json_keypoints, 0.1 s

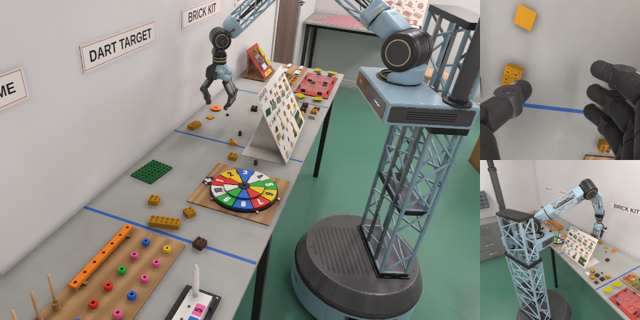R 726 -246 121, -1 2 -100, -97 26 2, 66, tips 0 -46 176, 30 43 178, 0 43 178, -30 43 178. Base. Camera 674 1365 826, -3 -85 -53, -100 0 6
{"arm": {"points": [727.2, -248.8, 241.4, 767.5, -257.1, 120.7, 684.3, -235.0, 122.1], "thumb": [0.0, -46.2, 175.9], "index": [30.3, 43.3, 178.2], "middle": [0.0, 43.2, 178.2], "ring": [-30.3, 43.1, 178.3]}, "base": [0.0, 0.0, 0.000]}

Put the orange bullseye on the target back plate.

{"arm": {"points": [732.4, -306.1, 228.2, 770.3, -325.9, 107.9, 695.0, -281.8, 108.6], "thumb": [0.0, -46.7, 175.9], "index": [30.3, 44.1, 178.2], "middle": [0.0, 44.0, 178.2], "ring": [-30.3, 44.1, 178.3]}}
